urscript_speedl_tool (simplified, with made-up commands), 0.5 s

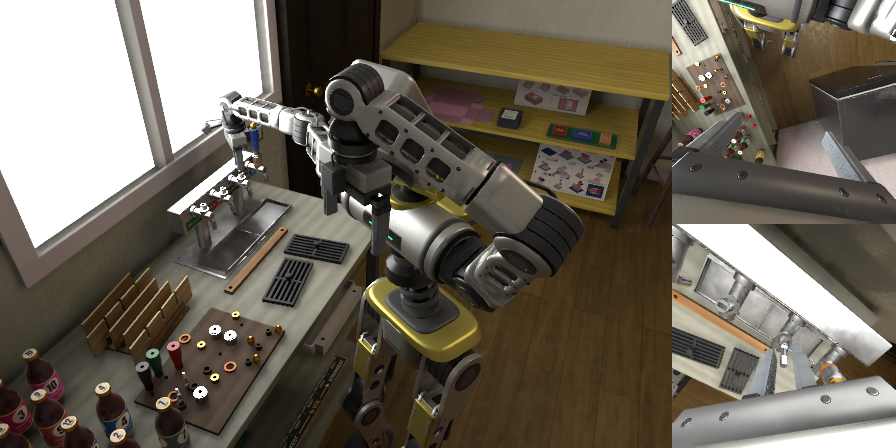R -324 874 1521, 0 100 0, -39 0 92, 22. L 19 481 651, 0 100 0, 57 0 -82, 110. Base. Camera 1124, -1 59 81, 100 1 0

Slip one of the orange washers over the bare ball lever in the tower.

right: speedl(in_tool([0.001, -0.007, -0.059, 0.00, 0.00, 0.00]), a=5)
right: rq_move(205)
left: speedl(in_tool([0.000, 0.000, 0.000, 0.00, 0.00, 0.00]), a=5)
left: rq_move(0)
set_base([0.000, 0.000, 0.000])
